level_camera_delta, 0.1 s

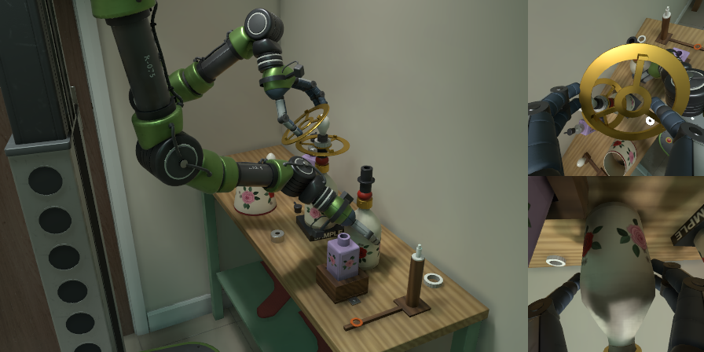R 226 698 1084, 59 73 34, -49 0 87, 84, tips 0 -50 145, 12 51 146, -12 51 146. L 96 421 1170, 62 78 0, -54 43 -73, 90, tips 0 54 146, 12 -53 147, -12 -53 147. Base. Camera 792, -1 44 90, 100 3 0

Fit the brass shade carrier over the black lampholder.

R500499499500500500486t500530497i500475498m500476498 L550501467489486519485t500492501i500506501m500506501 B500500500
